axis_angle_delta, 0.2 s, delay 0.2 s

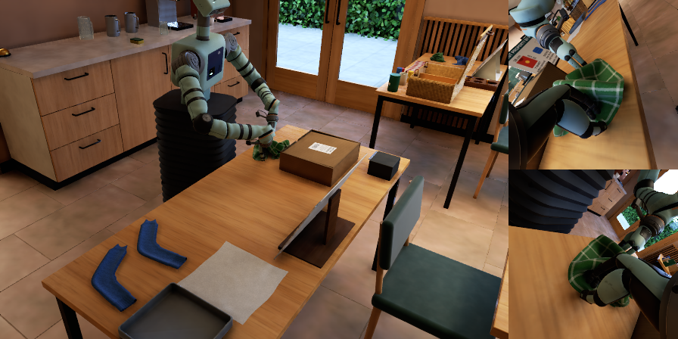R 412 -168 12, 0 0 -100, -26 97 0, 13, tips 13 26 105, 18 52 105, 4 52 105. L 398 -6 12, 0 0 -100, -34 94 -1, 14, tips 13 -24 104, 18 -51 105, 3 -50 105. Base. Camera 932 -1863 968, -27 82 -50, 94 33 2

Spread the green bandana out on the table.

right position: 0.0 0.1 -0.3; rotation: -0.98 0.03 0.21 0.3; gripper: 0.0; thumb: 0.0 0.7 0.0; index: 0.0 -0.8 0.0; middle: 0.0 -0.7 0.0
left position: 0.1 -0.2 -0.2; rotation: 0.91 0.42 -0.02 0.3; gripper: 0.0; thumb: 0.0 -0.6 0.0; index: 0.0 0.6 0.0; middle: 0.0 0.7 0.0
base: 0.0 0.0 0.0
